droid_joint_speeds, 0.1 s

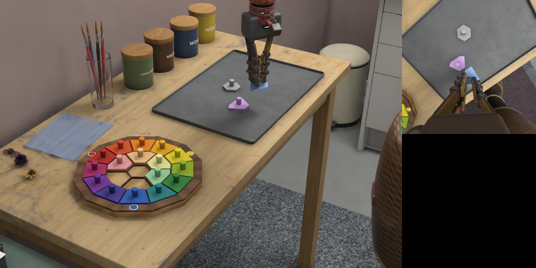R joints 29 15 32 93 -1 39 27, 512 -270 958, 0 -1 -100, -82 -58 1, 12. Torso joints 263. Base. Camera 339 1233 1721, 18 -83 -53, -98 -21 0

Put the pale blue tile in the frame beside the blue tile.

[-0.56, 0.04, -0.02, -0.06, -0.02, 0.04, -0.52, 1.00, 0.000, 0.000, 0.000, 0.00]
